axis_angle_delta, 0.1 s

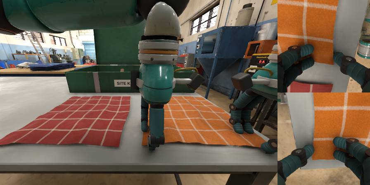R 349 -244 17, 3 0 -100, 100 1 3, 29, tips 0 -23 145, 12 22 147, -12 22 147. L 356 -25 17, 3 2 -100, -100 -1 -3, 29, tips 0 23 145, 12 -23 147, -12 -22 146. Base. Head 0 20. Camera 186 0 172, 94 0 -34, 0 -100 0

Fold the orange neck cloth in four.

right position: 0.3 -0.1 -0.2; rotation: 0.12 -0.94 -0.32 0.3; gripper: 1.5; thumb: 0.0 0.9 -0.2; index: 0.0 -0.8 -0.2; middle: 0.0 -0.8 -0.2
left position: 0.2 0.0 -0.2; rotation: 0.58 -0.71 0.40 0.3; gripper: 1.6; thumb: 0.0 -0.9 -0.3; index: 0.0 0.8 -0.2; middle: 0.0 0.7 -0.2
head: 0.1 0.1
